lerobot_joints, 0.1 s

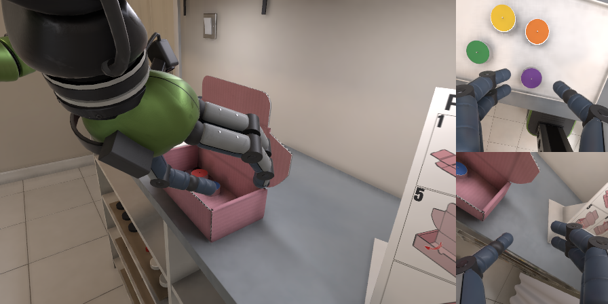R joints 5 -24 137 26 -96 37, 427 -199 173, 75 -5 -66, 44 -71 55, 50, tips 0 -34 145, 12 33 147, -12 33 146. L joints 29 7 95 43 -103 76, 510 363 67, 20 3 -98, 17 -99 0, 56, tips 0 37 145, 12 -36 147, -12 -36 146. Torso joints 747. Base. Camera 277 -385 313, 56 71 -42, 80 -60 5
{"right_j1.pos": 4.6, "right_j2.pos": -24.2, "right_j3.pos": 137.2, "right_j4.pos": 25.9, "right_j5.pos": -95.8, "right_j6.pos": 37.3, "right_grip.pos": 40, "right_thumb_x.pos": 0.0, "right_thumb_y.pos": -34.0, "right_thumb_z.pos": 145.2, "right_index_x.pos": 11.5, "right_index_y.pos": 32.9, "right_index_z.pos": 146.6, "right_middle_x.pos": -11.5, "right_middle_y.pos": 33.1, "right_middle_z.pos": 146.2, "left_j1.pos": 28.8, "left_j2.pos": 6.8, "left_j3.pos": 95.3, "left_j4.pos": 42.6, "left_j5.pos": -102.7, "left_j6.pos": 75.9, "left_grip.pos": 44, "left_thumb_x.pos": 0.0, "left_thumb_y.pos": 37.1, "left_thumb_z.pos": 145.4, "left_index_x.pos": 11.5, "left_index_y.pos": -35.9, "left_index_z.pos": 146.8, "left_middle_x.pos": -11.5, "left_middle_y.pos": -35.5, "left_middle_z.pos": 146.4, "t1.pos": 747.2, "forward.pos": 0.0, "left.pos": 0.0, "turn_left.pos": 0.0}

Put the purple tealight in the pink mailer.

{"right_j1.pos": 4.6, "right_j2.pos": -24.2, "right_j3.pos": 137.2, "right_j4.pos": 25.9, "right_j5.pos": -95.8, "right_j6.pos": 37.3, "right_grip.pos": 40, "right_thumb_x.pos": 0.0, "right_thumb_y.pos": -34.2, "right_thumb_z.pos": 145.2, "right_index_x.pos": 11.5, "right_index_y.pos": 33.0, "right_index_z.pos": 146.5, "right_middle_x.pos": -11.5, "right_middle_y.pos": 33.2, "right_middle_z.pos": 146.1, "left_j1.pos": 28.8, "left_j2.pos": 6.4, "left_j3.pos": 90.1, "left_j4.pos": 41.9, "left_j5.pos": -98.4, "left_j6.pos": 72.0, "left_grip.pos": 46, "left_thumb_x.pos": 0.0, "left_thumb_y.pos": 38.2, "left_thumb_z.pos": 145.4, "left_index_x.pos": 11.5, "left_index_y.pos": -37.2, "left_index_z.pos": 146.8, "left_middle_x.pos": -11.5, "left_middle_y.pos": -36.7, "left_middle_z.pos": 146.4, "t1.pos": 747.3, "forward.pos": 0.0, "left.pos": -0.1, "turn_left.pos": 0.0}
